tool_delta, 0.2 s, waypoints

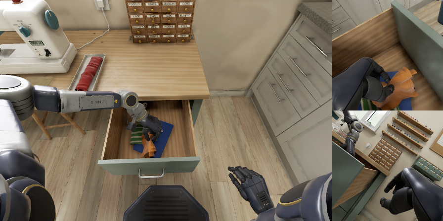R 241 576 120, -25 67 70, -22 -75 63, 6, tips 16 32 124, 16 61 125, 6 43 75, -10 40 66, -21 39 59. L -72 635 281, -19 95 -24, -98 -21 -3, 0, tips 16 -38 123, 17 -54 124, 7 -45 63, -10 -43 56, -22 -42 51. Base. Head 0 55. Camera 745, 0 82 57, 100 0 0

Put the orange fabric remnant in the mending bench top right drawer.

R500500500500500500501t500500500i500500500m500500500r500500500l500500500 L501494499t501483493i502515493m500500500r500500500l501501501
